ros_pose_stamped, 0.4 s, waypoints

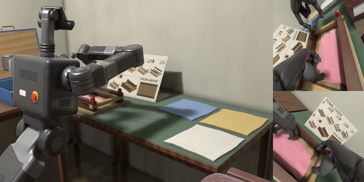R 427 100 912, 0 0 -100, 99 11 0, 62, tips 15 9 124, 24 85 125, 6 85 125, -10 40 66, -21 39 59. L 447 282 834, 8 4 -100, -45 89 0, 47, tips 15 -16 124, 24 -78 125, 6 -78 125, -10 -40 66, -22 -39 60. Base. Camera -674 -1133 1349, 73 62 -29, 64 -77 -3
right_pose: {position: {x: 0.4272, y: 0.1000, z: 0.9119}, orientation: {x: 0.667, y: 0.745, z: -0.001, w: 0.001}}
right_gripper: {position: 0.0618}
right_thumb: {thumb_x: 0.0146, thumb_y: 0.0085, thumb_z: 0.1242}
right_index: {index_x: 0.0242, index_y: 0.0852, index_z: 0.1252}
right_middle: {middle_x: 0.0065, middle_y: 0.0854, middle_z: 0.1253}
right_ring: {ring_x: -0.0100, ring_y: 0.0404, ring_z: 0.0656}
right_little: {little_x: -0.0215, little_y: 0.0393, little_z: 0.0592}
left_pose: {position: {x: 0.4468, y: 0.2815, z: 0.8335}, orientation: {x: -0.231, y: 0.972, z: 0.010, w: 0.042}}
left_gripper: {position: 0.0468}
left_thumb: {thumb_x: 0.0150, thumb_y: -0.0165, thumb_z: 0.1244}
left_index: {index_x: 0.0238, index_y: -0.0785, index_z: 0.1254}
left_middle: {middle_x: 0.0063, middle_y: -0.0781, middle_z: 0.1251}
left_ring: {ring_x: -0.0097, ring_y: -0.0399, ring_z: 0.0656}
left_little: {little_x: -0.0215, little_y: -0.0388, little_z: 0.0596}
base: {forward: 0.0000, left: 0.0000, turn_left: 0.000}

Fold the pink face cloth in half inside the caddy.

right_pose: {position: {x: 0.4272, y: 0.0999, z: 0.9118}, orientation: {x: 0.667, y: 0.745, z: -0.001, w: 0.001}}
right_gripper: {position: 0.0622}
right_thumb: {thumb_x: 0.0147, thumb_y: 0.0091, thumb_z: 0.1242}
right_index: {index_x: 0.0241, index_y: 0.0846, index_z: 0.1252}
right_middle: {middle_x: 0.0064, middle_y: 0.0848, middle_z: 0.1253}
right_ring: {ring_x: -0.0100, ring_y: 0.0405, ring_z: 0.0655}
right_little: {little_x: -0.0208, little_y: 0.0397, little_z: 0.0584}
left_pose: {position: {x: 0.4550, y: 0.2921, z: 0.8362}, orientation: {x: -0.347, y: 0.936, z: 0.013, w: 0.063}}
left_gripper: {position: 0.0393}
left_thumb: {thumb_x: 0.0151, thumb_y: -0.0185, thumb_z: 0.1244}
left_index: {index_x: 0.0237, index_y: -0.0764, index_z: 0.1254}
left_middle: {middle_x: 0.0063, middle_y: -0.0760, middle_z: 0.1250}
left_ring: {ring_x: -0.0097, ring_y: -0.0399, ring_z: 0.0666}
left_little: {little_x: -0.0210, little_y: -0.0398, little_z: 0.0595}
base: {forward: -0.0001, left: 0.0000, turn_left: 0.000}
